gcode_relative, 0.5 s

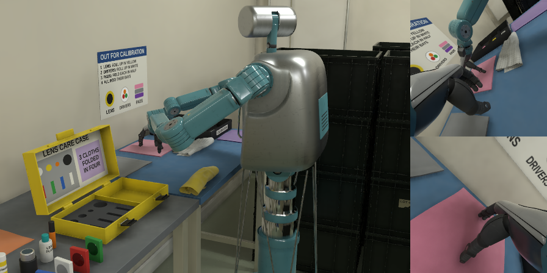R 663 -122 836, 2 0 -100, 100 0 2, 96, tips 15 -8 124, 21 103 125, 4 105 125. L 530 40 887, 13 -22 -97, -51 82 -26, 40, tips 15 -19 124, 21 -74 125, 4 -74 125. Base. Camera -431 1766 1462, 38 -89 -26, -92 -40 1

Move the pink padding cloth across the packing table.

T1 G91 G1 X-0.5 Y-0.1 Z0.4 A0.0 B0.2 C0.0 S67.0
T1 M100 (thumb) 0.4 6.9 0.3
T1 M100 (index) 0.1 -4.1 1.1
T1 M100 (middle) -0.1 -2.7 0.8
